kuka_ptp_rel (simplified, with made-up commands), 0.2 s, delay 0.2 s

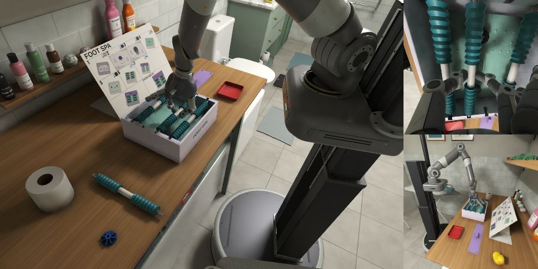R joints -29 49 -42 123 66 34 -60, 519 -70 106, 11 -4 -99, 94 -32 12, 12, tips 0 -17 176, 30 126 155, 0 19 177, -30 118 163. Torso joints 920. Base. Camera 317 683 731, 10 -71 -69, -98 -19 6

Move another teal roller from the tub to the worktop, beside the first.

PTP_REL {A1 -3.26, A2 -2.92, A3 -2.14, A4 -0.21, A5 -6.77, A6 2.14, A7 1.25}
GRIP(0.0)
